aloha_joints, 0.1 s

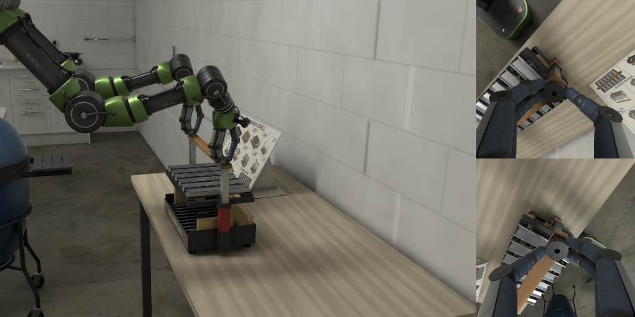R joints 9 33 76 27 -80 137, 705 -266 310, -1 0 -100, -80 -60 1, 30, tips 0 -23 144, 12 23 146, -12 24 147. L joints -14 35 72 -32 -84 -127, 703 127 310, -1 -1 -100, 73 68 -1, 29, tips 0 23 144, 12 -23 146, -12 -23 146. Torso joints 831. Base. Camera 249 -1731 728, 31 91 -26, 95 -31 2
[-0.241, 0.617, 1.261, -0.563, -1.466, -2.214, 0.23, 0.000, 0.023, 0.144, 0.012, -0.023, 0.146, -0.012, -0.023, 0.146, 0.151, 0.579, 1.328, 0.477, -1.399, 2.392, 0.23, 0.000, -0.023, 0.144, 0.012, 0.023, 0.146, -0.012, 0.024, 0.147, 0.831, 0.000, 0.000, 0.000]

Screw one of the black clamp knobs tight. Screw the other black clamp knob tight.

[-0.260, 0.740, 1.041, -0.707, -1.740, -1.698, 0.24, 0.000, 0.023, 0.144, 0.012, -0.024, 0.146, -0.012, -0.023, 0.146, 0.183, 0.703, 1.108, 0.701, -1.700, 1.787, 0.24, 0.000, -0.023, 0.144, 0.012, 0.023, 0.146, -0.012, 0.024, 0.146, 0.830, 0.000, 0.000, 0.000]
